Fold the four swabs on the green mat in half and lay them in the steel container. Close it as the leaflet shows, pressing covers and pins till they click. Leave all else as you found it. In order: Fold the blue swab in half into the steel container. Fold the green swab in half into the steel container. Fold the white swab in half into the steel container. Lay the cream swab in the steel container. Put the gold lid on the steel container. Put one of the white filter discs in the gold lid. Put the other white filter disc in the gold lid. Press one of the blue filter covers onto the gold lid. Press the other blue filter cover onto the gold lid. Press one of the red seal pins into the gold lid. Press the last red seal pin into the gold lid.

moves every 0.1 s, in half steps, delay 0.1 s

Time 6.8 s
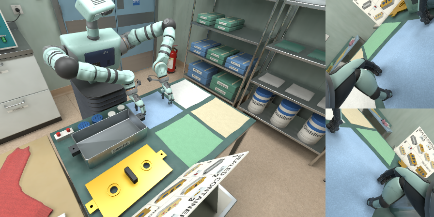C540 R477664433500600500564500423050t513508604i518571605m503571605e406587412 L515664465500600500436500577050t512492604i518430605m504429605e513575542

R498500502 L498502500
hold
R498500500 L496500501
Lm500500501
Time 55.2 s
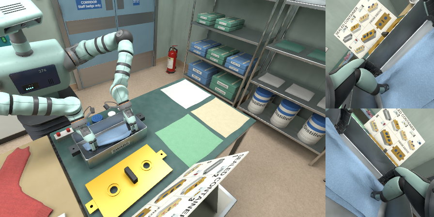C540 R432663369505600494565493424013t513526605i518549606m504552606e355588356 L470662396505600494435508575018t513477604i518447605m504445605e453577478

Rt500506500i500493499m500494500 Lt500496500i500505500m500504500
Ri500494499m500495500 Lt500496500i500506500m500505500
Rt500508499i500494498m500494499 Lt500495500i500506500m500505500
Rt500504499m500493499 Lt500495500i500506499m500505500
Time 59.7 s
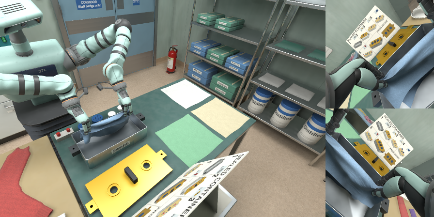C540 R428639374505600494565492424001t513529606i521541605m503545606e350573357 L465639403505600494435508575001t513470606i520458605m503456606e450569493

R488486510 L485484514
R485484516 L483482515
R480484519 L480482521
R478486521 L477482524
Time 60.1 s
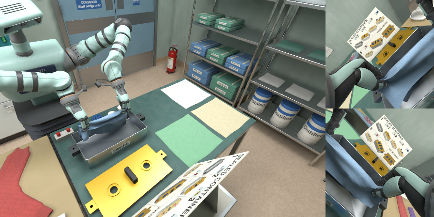C540 R426637377505600494565492424001t513529606i521541605m503545606e349571357 L462637406505600493435508575001t513470606i520458605m503456606e450569496

R478490523 L475484526
R478494523 L473490528
R480500519 L478498523
R486506512 L485504514
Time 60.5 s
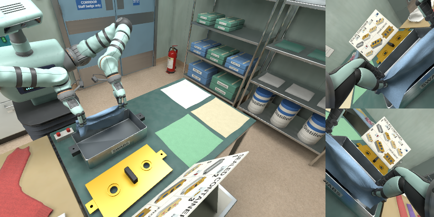C540 R421636382505600494565492424001t513529606i521541605m503545606e348568358 L457635412505600493435508575001t513470606i520458605m503456606e449570503

R498512500 L496510499
R508516487 L508514487
R514518478 L516516478502500500500
R518516477 L519518475
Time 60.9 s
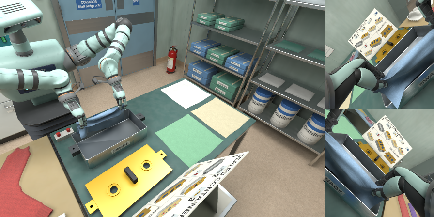C540 R422639381505600494565493424001t513529606i521541605m503545606e349570358 L458638411505600494435508575001t513470606i520458605m503456606e450570502

R518516477502498500500 L519516475502500500500
R516516476 L518516477
R516518478502500500500 L518518479
R516520478 L516520478500500500500e506508465
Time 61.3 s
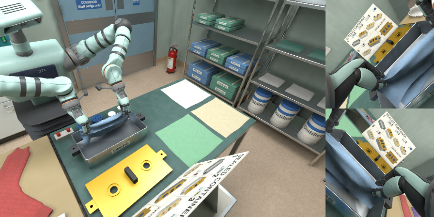C540 R427644375504600496565494425001t513529606i521541605m503545606e350574356 L463643405504600495435506576001t513470606i520458605m503456606e450568494

R516522478 L516522478502500502500e506510465
R516524480502500500500 L516524480
R515524482 L513526482
R513524482500500500500 L513526482502500500500
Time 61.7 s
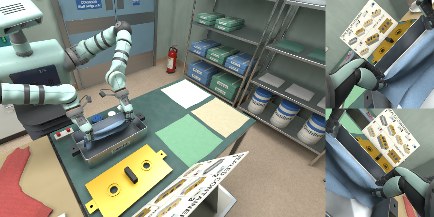C540 R431650371503600497565496424001t513529606i521541605m503545606e352580355 L467649400503600496435505576001t513470606i520458605m503456606e451570487

R511526484500500502500 L513526484
R509528483502500502500 L511528484
R511526486502500500500 L509530485502500502500
R508526487502500500500 L508528489e509526473
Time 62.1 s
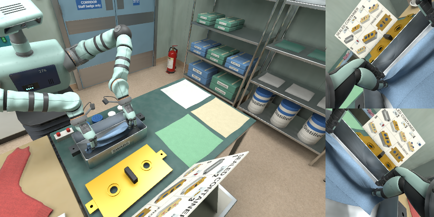C540 R434656367501600498565497424001t513529606i521541605m503545606e354585355 L470656397502600498435503576001t513470606i520458605m503456606e451572479

R503522494 L503524494e512530488
R495518503 L496520501500500500500
R493512507 L493514507
R493508505 L493508507
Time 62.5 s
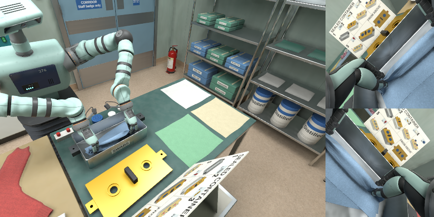C540 R435662366501600498565498424001t513529606i521541605m503545606e355589355 L471662396501600499434501576001t513470606i520458605m503456606e453577477

R493504503502500500500
Rm501493497
hold
hold
hold
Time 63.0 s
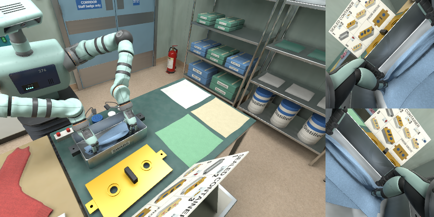C540 R434662367501600499565499424001t513529606i521541605m503545606e355590355 L470663396501600499435502576000t513470606i520458605m503456606e453577477

L496498501
L496500499
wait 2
L498498502
L498500502
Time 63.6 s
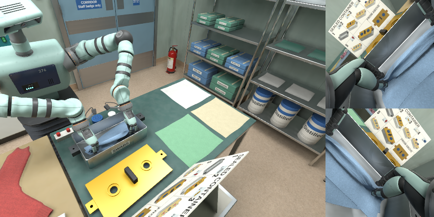C540 R434662367501600499565499424001t513529606i521541605m503545606e355590355 L470663396501600499435502576000t513470606i520458605m503456606e453577476

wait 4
L498500500
hold
hold
hold
L496500501t501491497i498502499m500498499
Lt500508499i499487501m500484500
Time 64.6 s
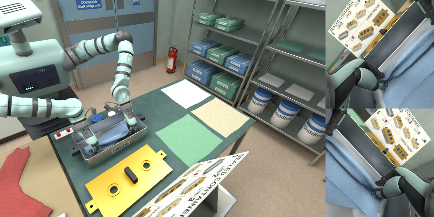C540 R434662367501600499565499424001t513529606i521541605m503545606e355590355 L470663396501600499435502576001t513470606i520458605m503456606e453577476

L495500503t500520499i499474500m500476499
Lt500523499i498473499
Lt500523499m500485500
L497498504t500518498i499491499m500493500
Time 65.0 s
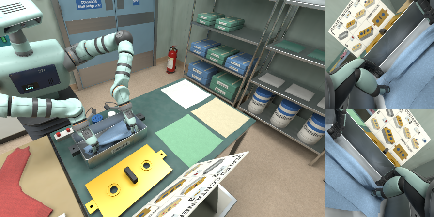C540 R434662367501600499565499424001t513529606i521541605m503545606e355590355 L470663397501600499435502576039t513486605i519434606m503434605e454577477

Lt500512498i500498500
L496498501
L496498501
Lt500500501
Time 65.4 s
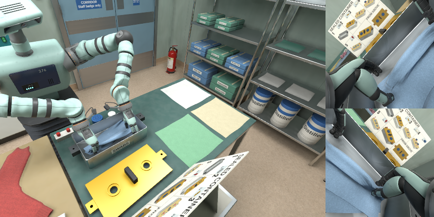C540 R434662367501600499565499424001t513529606i521541605m503545606e355590355 L470664397501600499435502576057t513500603i518430605m503430605e454578477

L495498503t500497501
Lt501496501
L496500501t501495501
L498500502t501495501
